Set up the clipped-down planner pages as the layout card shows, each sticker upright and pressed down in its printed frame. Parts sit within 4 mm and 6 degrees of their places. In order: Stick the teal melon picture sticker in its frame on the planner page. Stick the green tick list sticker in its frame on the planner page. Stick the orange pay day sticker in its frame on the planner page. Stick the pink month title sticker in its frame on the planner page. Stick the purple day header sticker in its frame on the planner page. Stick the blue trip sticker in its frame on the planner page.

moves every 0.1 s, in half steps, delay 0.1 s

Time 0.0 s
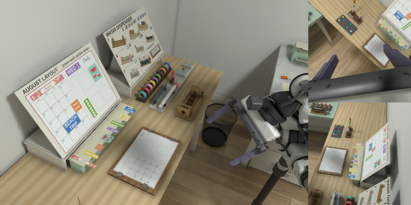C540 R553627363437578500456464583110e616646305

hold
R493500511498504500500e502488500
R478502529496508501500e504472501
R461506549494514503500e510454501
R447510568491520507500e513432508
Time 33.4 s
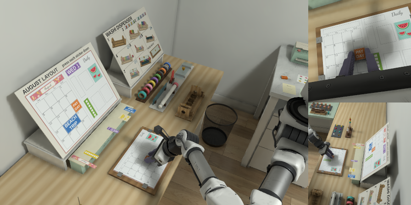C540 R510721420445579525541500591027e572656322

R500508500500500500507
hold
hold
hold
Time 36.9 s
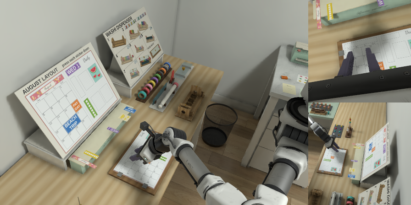C540 R493709413442577526541500591030e572649321

R396478464503500506500
R393490466503500506500
R393496470501500506500
R404504478501500504500
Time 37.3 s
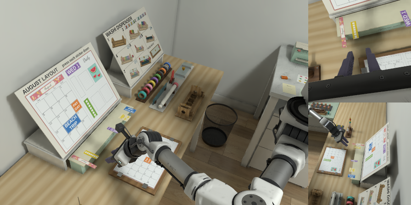C540 R471705406439575528541500591030e568645324

R421510486501500504500
R442512493501500504500
R462512497
R482508500
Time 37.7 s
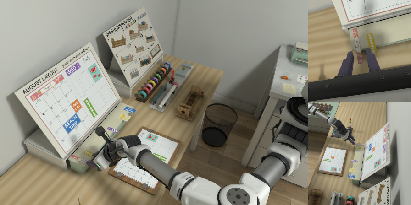C540 R456707403438573529542500591030e562648330

R494504501
hold
hold
R494510503
R487520506
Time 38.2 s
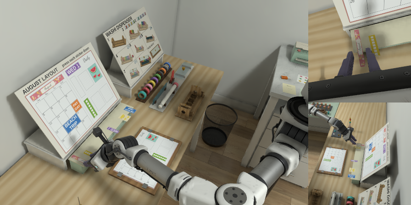C540 R454708403437573529542500591030e560649331

R487522506
R489516505
R494508503
hold
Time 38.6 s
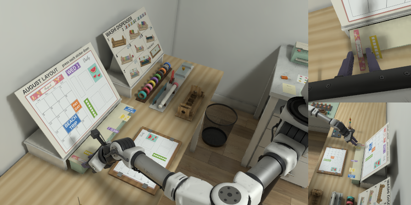C540 R451712404437573529542500591030e558652333

hold
R500500498500500500481
Re498492500
R500500500
